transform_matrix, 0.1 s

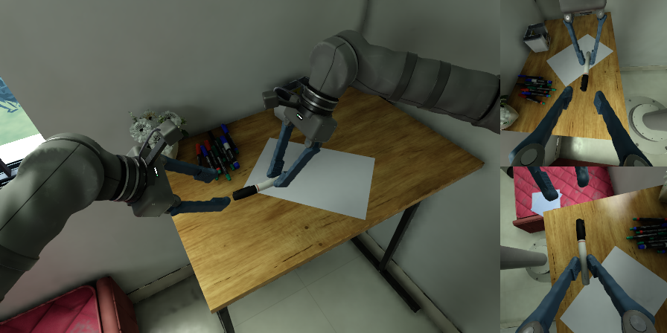R 543 -18 120, -8 46 -88, 99 17 -1, 13. L 511 118 167, 28 -67 -69, -96 -13 -26, 46. Camera 129 127 590, 69 -15 -71, -27 -96 -7
right matrix: -0.145 0.986 -0.084 0.543 0.871 0.168 0.461 -0.018 0.469 -0.006 -0.883 0.120; gripper: 0.013
left matrix: -0.080 -0.956 0.281 0.511 -0.733 -0.135 -0.667 0.118 0.676 -0.259 -0.690 0.167; gripper: 0.046

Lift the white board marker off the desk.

right matrix: -0.081 0.996 -0.038 0.547 0.883 0.090 0.460 -0.006 0.462 0.003 -0.887 0.127; gripper: 0.000
left matrix: -0.110 -0.965 0.237 0.529 -0.794 -0.058 -0.605 0.099 0.598 -0.255 -0.760 0.159
